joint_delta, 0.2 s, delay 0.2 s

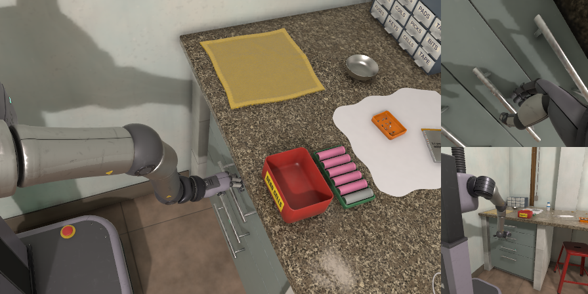R joints 66 -10 8 57 11 61 -14, 546 -29 565, 50 0 -87, 87 0 50, 32, tips 13 17 104, 17 62 105, 3 63 106, -10 63 102. Torso joints 714. Camera 269 -526 1524, 25 54 -81, 94 -34 7

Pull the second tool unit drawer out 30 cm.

R471500496446498475496499t500502500i500498500m500497500r500497500
